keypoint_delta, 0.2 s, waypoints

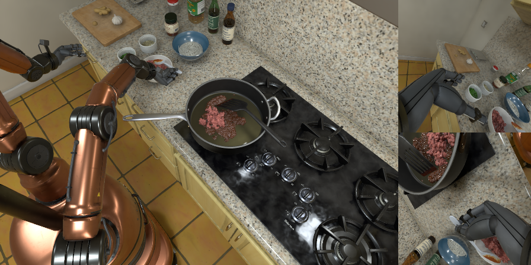R -99 813 745, 70 14 70, 6 97 -26, 0, tips 14 33 104, 18 42 105, 3 43 104, -10 43 100. L -472 751 799, 87 30 39, 48 -31 -82, 81, tips 13 10 103, 18 -89 104, 3 -89 105, -11 -90 102. Camera 962, -1 87 49, 100 1 0

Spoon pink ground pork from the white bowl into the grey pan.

R490528510500501501500501501t502520491i498489494m501495498r500498499 L500500500
